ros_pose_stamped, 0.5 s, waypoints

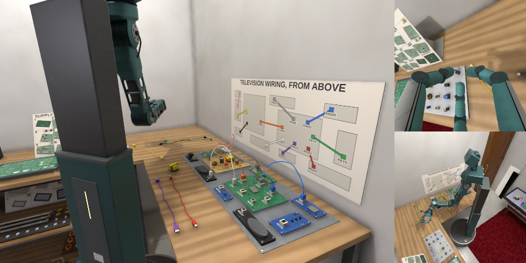R 517 318 1013, 26 72 -65, 10 -69 -72, 27, tips 0 -22 153, 19 11 152, -19 11 152. Base. Camera -535 -575 1294, 87 39 -28, 40 -92 -5
pose: {position: {x: 0.5167, y: 0.3177, z: 1.0128}, orientation: {x: -0.907, y: 0.007, z: -0.139, w: 0.397}}
gripper: {position: 0.0270}
thumb: {thumb_x: 0.0000, thumb_y: -0.0219, thumb_z: 0.1527}
index: {index_x: 0.0187, index_y: 0.0108, index_z: 0.1522}
middle: {middle_x: -0.0189, middle_y: 0.0109, middle_z: 0.1524}
base: {forward: 0.0000, left: 0.0000, turn_left: 0.000}

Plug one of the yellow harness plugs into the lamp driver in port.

pose: {position: {x: 0.5214, y: 0.3508, z: 1.0242}, orientation: {x: -0.868, y: 0.132, z: -0.076, w: 0.472}}
gripper: {position: 0.0272}
thumb: {thumb_x: 0.0000, thumb_y: -0.0225, thumb_z: 0.1523}
index: {index_x: 0.0172, index_y: 0.0100, index_z: 0.1516}
middle: {middle_x: -0.0186, middle_y: 0.0109, middle_z: 0.1523}
base: {forward: -0.0001, left: 0.0000, turn_left: -0.001}
